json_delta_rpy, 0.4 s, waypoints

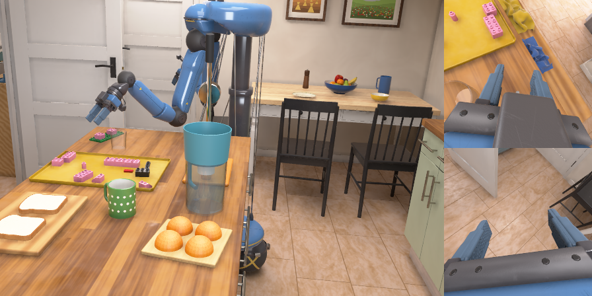R 311 -540 100, 43 -60 -67, -54 -77 34, 94. L 440 604 115, 44 60 -67, 81 -58 1, 46. Base. Camera -237 2289 599, 8 -95 -32, -99 -10 5

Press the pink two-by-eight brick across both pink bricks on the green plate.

{"right": {"position": {"x": -0.1, "y": -0.2, "z": -0.1}}, "left": {"position": {"x": -34.7, "y": 127.9, "z": 44.0}, "rotation": {"roll": 0.2, "pitch": 0.3, "yaw": -23.4}}, "base": {"forward": -0.1, "left": 0.0, "turn_left": 0.0}}
